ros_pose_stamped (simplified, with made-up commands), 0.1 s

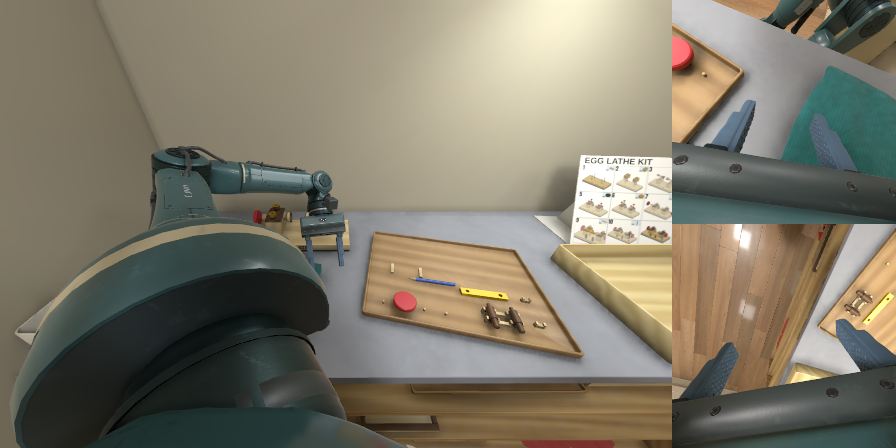R 479 -95 334, 0 0 -100, 0 100 0, 110. L 278 431 98, -27 -65 -71, -92 39 0, 62. Base. Head 57 34. Camera 77 75 497, 45 69 -57, 84 -54 0
right_pose: {position: {x: 0.4794, y: -0.0951, z: 0.3343}, orientation: {x: -0.001, y: -1.000, z: 0.000, w: 0.000}}
right_gripper: {position: 0.1100}
left_pose: {position: {x: 0.2783, y: 0.4308, z: 0.0977}, orientation: {x: 0.510, y: -0.770, z: 0.213, w: 0.319}}
left_gripper: {position: 0.0623}
base: {forward: 0.0000, left: 0.0000, turn_left: 0.000}
head: {pan: 1.000, tilt: 0.600}

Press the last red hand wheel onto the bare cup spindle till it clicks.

right_pose: {position: {x: 0.4794, y: -0.0954, z: 0.3342}, orientation: {x: 0.000, y: -1.000, z: 0.000, w: 0.000}}
left_pose: {position: {x: 0.2784, y: 0.4305, z: 0.0979}, orientation: {x: 0.510, y: -0.771, z: 0.213, w: 0.319}}
base: {forward: 0.0065, left: -0.0051, turn_left: 0.000}
